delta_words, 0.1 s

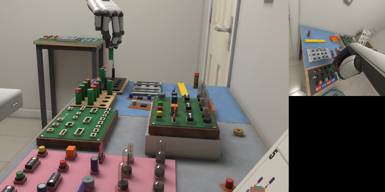R -123 166 1161, 1 100 -1, 64 -1 -77, 8, tips 22 52 176, 34 81 177, 9 81 178, -15 61 80, -31 60 72. Base. Camera 338, 1 31 95, 100 -4 0

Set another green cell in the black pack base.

R left 2 down 14 away 42 tipaway 1 close 8t501510497i499494498m500495498r500500500l501500500 B500500500
